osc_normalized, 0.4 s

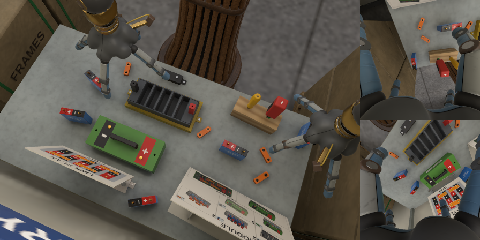R 629 -83 1180, 1 1 -100, 100 3 1, 195, tips 0 -110 179, 145 0 157, 0 109 179, -145 0 157. L 636 532 1130, 1 0 -100, 52 -85 1, 195, tips 0 110 179, 146 0 158, 0 -110 179, -146 0 158. Base. Camera 946 238 1897, -29 -12 -95, -38 92 0

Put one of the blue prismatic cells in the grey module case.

[0.030, -0.045, -0.032, 0.003, -0.010, -0.028, -0.98, 0.000, 0.031, 0.000, 0.000, 0.000, 0.000, 0.000, -0.031, 0.000, 0.000, 0.000, 0.000, -0.031, 0.018, -0.022, -0.002, 0.003, -0.042, -0.99, 0.000, -0.032, 0.000, 0.000, 0.000, 0.000, 0.000, 0.031, 0.000, 0.000, 0.000, 0.000, 0.002, 0.000, 0.000]
